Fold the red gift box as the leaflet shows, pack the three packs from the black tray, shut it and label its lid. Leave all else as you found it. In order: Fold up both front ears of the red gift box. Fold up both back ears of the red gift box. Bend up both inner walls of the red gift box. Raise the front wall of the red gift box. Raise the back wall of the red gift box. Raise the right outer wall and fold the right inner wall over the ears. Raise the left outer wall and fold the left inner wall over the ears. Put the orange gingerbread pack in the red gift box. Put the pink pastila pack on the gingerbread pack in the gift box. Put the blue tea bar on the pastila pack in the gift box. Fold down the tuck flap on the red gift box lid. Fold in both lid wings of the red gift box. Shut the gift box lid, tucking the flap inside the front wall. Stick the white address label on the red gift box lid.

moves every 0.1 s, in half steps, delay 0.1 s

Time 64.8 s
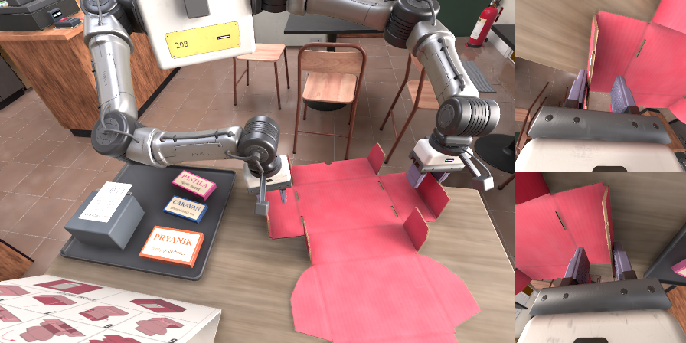C546 R499630349508600501401508491040e416592369 L588630357492600499401492491040e591566438

R494518501500500510500 L502518501
hold
hold
hold
R500500500500500500460 L499500502500500500460
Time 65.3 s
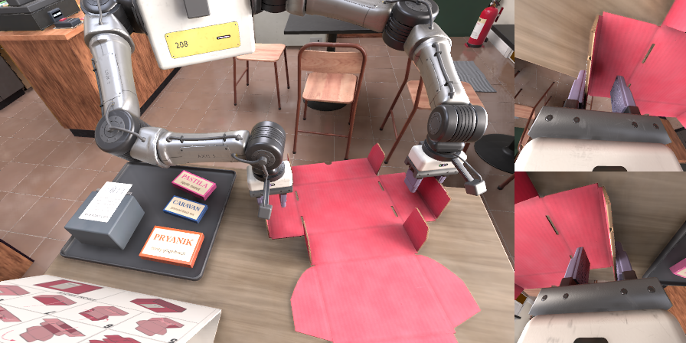C546 R498633349502600500400502491040e418591369 L589633357498600500400498491040e591567437

hold
hold
hold
hold
hold
